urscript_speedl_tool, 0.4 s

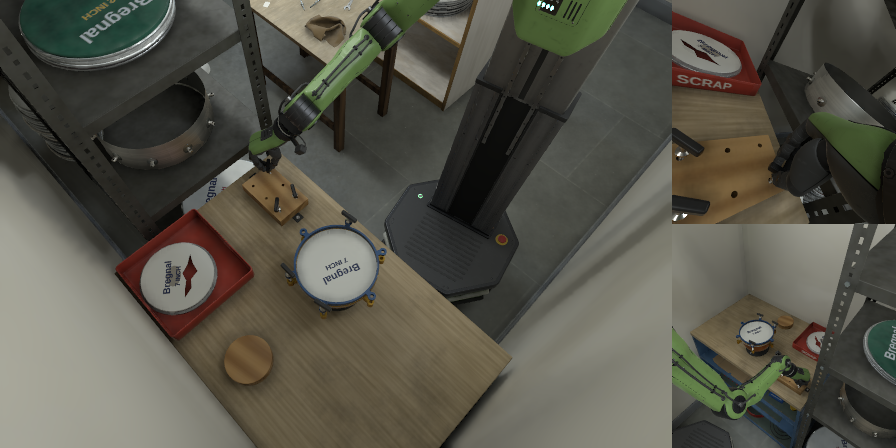R -182 1044 712, 0 100 0, -100 0 0, 5, tips 15 37 124, 24 56 125, 6 56 125, -10 41 62. Base. Camera 1116, 0 89 46, 100 0 0

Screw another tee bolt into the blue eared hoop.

speedl(in_tool([-0.005, -0.001, -0.084, 0.00, 0.00, 0.29]), a=5)
rq_move(255)
set_thumb([0.000, 0.000, 0.000])
set_index([0.000, 0.000, 0.000])
set_middle([0.000, 0.000, 0.000])
set_ring([0.000, 0.003, -0.008])
set_base([0.000, 0.000, 0.000])
